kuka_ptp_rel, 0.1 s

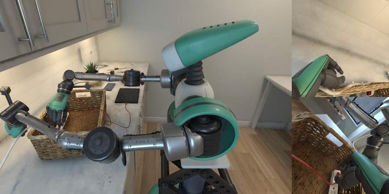R joints 88 13 -65 52 100 -73 -61, 625 17 1027, 16 9 -98, -3 100 8, 11, tips 15 28 124, 15 64 125, 6 44 75, -10 40 66, -21 39 60. L joints 87 13 -53 37 75 -62 62, 748 60 1048, 2 -81 -58, -84 -33 43, 0, tips 15 -37 124, 16 -57 125, 6 -44 74, -10 -40 66, -21 -40 59. Torso joints 258. Base. Camera 182 604 1494, 7 -88 -47, -100 -8 1

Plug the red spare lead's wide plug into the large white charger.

R: PTP_REL {A1 -0.09, A2 0.27, A3 0.04, A4 0.39, A5 0.00, A6 0.01, A7 0.10}
R: GRIP(10.8)
L: PTP_REL {A1 -0.61, A2 0.78, A3 -0.16, A4 2.02, A5 -0.36, A6 -0.08, A7 1.19}
L: GRIP(0.5)
